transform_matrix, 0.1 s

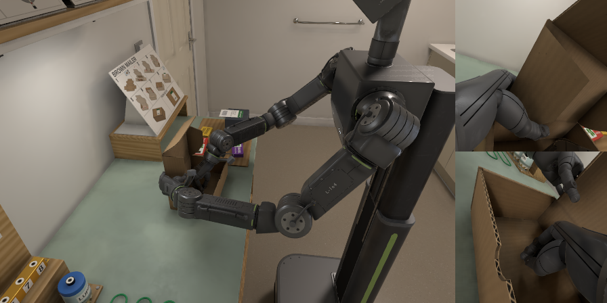R 555 20 863, -2 16 -99, 77 63 8, 0, tips 12 39 101, 20 40 105, 3 37 102, -10 39 100, -23 44 92. L 636 61 966, 1 -95 -31, -100 1 -4, 38, tips 12 -4 104, 18 -55 106, 4 -54 105, -10 -54 102, -23 -55 92. Base. Camera 346 826 1599, 11 -82 -56, -99 -13 -1
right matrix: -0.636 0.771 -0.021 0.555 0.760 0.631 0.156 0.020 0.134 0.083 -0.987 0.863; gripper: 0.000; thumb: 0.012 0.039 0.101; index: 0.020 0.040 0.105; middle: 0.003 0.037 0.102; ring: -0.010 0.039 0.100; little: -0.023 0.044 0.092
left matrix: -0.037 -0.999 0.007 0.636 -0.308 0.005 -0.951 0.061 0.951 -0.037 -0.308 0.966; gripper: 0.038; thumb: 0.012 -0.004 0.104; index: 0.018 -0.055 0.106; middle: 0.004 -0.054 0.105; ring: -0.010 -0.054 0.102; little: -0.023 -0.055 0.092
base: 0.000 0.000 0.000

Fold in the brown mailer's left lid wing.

right matrix: -0.633 0.774 -0.036 0.553 0.761 0.630 0.153 0.018 0.141 0.069 -0.988 0.852; thumb: 0.010 0.036 0.101; index: 0.021 0.042 0.106; middle: 0.003 0.040 0.105; ring: -0.011 0.043 0.102
left matrix: -0.035 -0.999 0.005 0.638 -0.308 0.006 -0.951 0.053 0.951 -0.035 -0.308 0.965; gripper: 0.020; thumb: 0.014 -0.026 0.102; index: 0.017 -0.053 0.104; middle: 0.004 -0.056 0.104; ring: -0.010 -0.055 0.102; little: -0.023 -0.057 0.092
